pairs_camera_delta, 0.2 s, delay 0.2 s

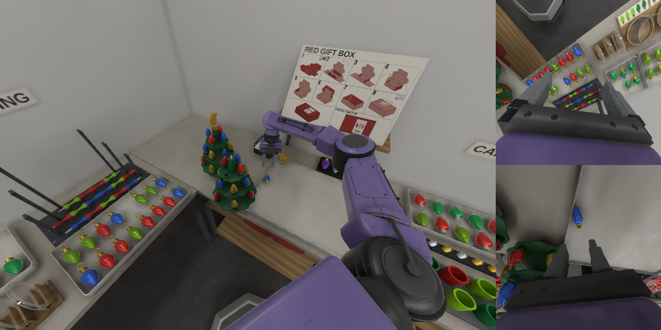R 100 -5 799, -2 85 53, 100 5 -3, 40. L -553 121 280, 0 69 72, -96 20 -19, 94. Base. Head -28 46. Camera 711, 0 -69 -72

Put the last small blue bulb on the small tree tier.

R: position x=+2 y=+52 z=+58 rotation rx=+0.1 ry=+0.8 rz=+0.1 | L: position x=+0 y=+0 z=+0 | base forward=+0 left=+0 turn_left=+0.0 | head pan=+0.0 tilt=-0.1
